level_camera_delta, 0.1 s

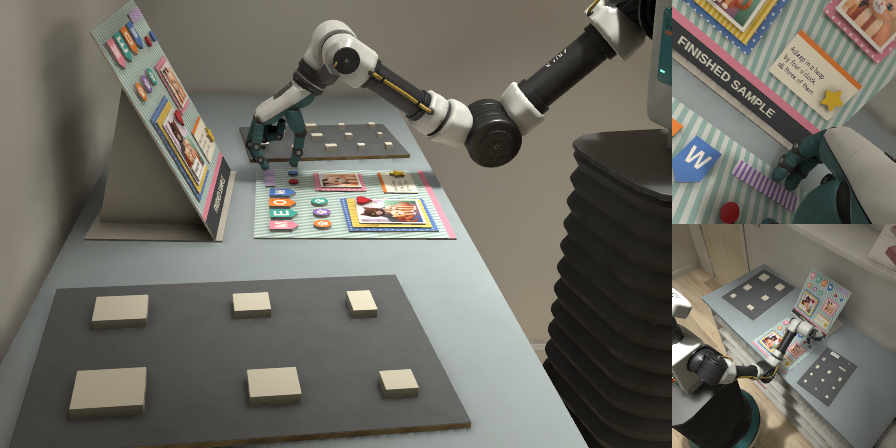R -82 470 1388, 6 100 0, -99 6 -9, 35, tips 15 23 124, 24 72 126, 6 72 126, -10 40 66, -21 39 59. Base. Camera 506, 1 39 92, 100 -4 0

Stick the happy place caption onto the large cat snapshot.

R489480540500497501503t500498500i500501500m500500500r500500500l500500500
